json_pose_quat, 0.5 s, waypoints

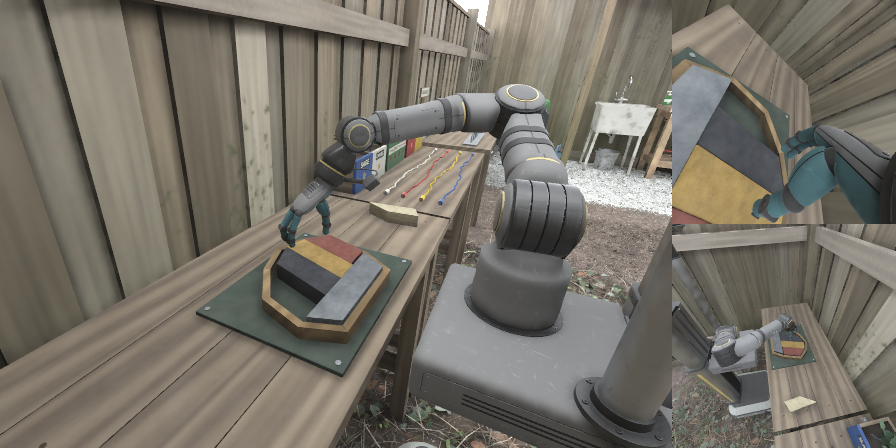R 439 20 945, 8 -15 -99, 52 85 -8, 65, tips 13 0 105, 18 78 105, 3 78 105. Base. Camera 116 556 1260, 40 -81 -42, -89 -45 3
{"arm": {"position": [0.439, 0.020, 0.945], "rotation": [0.059, 0.267, 0.960, -0.060], "gripper": 0.065, "thumb": [0.013, 0.000, 0.105], "index": [0.018, 0.078, 0.105], "middle": [0.003, 0.078, 0.105]}, "base": [0.000, 0.000, 0.000]}

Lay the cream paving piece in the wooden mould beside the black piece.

{"arm": {"position": [0.453, -0.061, 0.949], "rotation": [0.197, 0.510, 0.833, 0.080], "gripper": 0.066, "middle": [0.004, 0.078, 0.105]}}
